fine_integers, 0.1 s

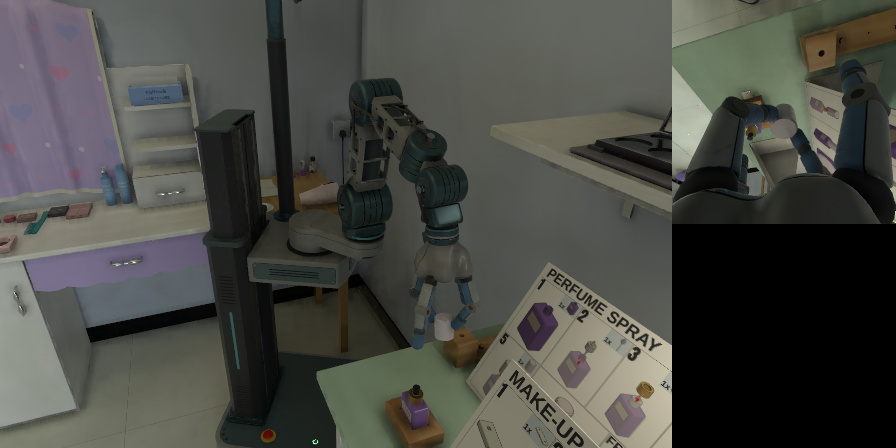R 396 -392 170, 10 -16 -98, 85 -50 17, 29, tips 0 -24 156, 98 0 156, 0 25 156, -97 0 156. Base. Camera 306 -1122 731, -14 88 -45, 99 16 -1
39607,-39172,17047,25682,14566,147,2927,0,-2371,15592,9780,0,15552,0,2456,15643,-9712,0,15610,0,0,0

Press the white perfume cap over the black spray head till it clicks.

37752,-43609,18026,26211,14733,-68,1477,0,-657,14730,9743,0,15569,0,-338,14049,-9701,0,15619,-6,-1,-4
